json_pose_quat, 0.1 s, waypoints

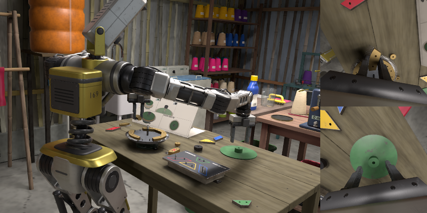R 521 -480 66, 0 0 -100, 65 -76 0, 66. L 397 17 122, 0 0 -100, 70 -71 0, 25. Base. Camera -916 -807 534, 86 46 -22, 48 -87 6
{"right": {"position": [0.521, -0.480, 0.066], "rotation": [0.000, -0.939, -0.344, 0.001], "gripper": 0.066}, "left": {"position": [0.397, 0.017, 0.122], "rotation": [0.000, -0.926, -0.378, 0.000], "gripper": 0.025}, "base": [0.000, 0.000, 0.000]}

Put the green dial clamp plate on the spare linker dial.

{"right": {"position": [0.519, -0.480, 0.043], "rotation": [0.000, -0.941, -0.339, 0.001]}, "left": {"position": [0.365, -0.001, 0.132], "rotation": [-0.001, -0.928, -0.374, -0.002], "gripper": 0.000}, "base": [0.000, 0.000, 0.001]}
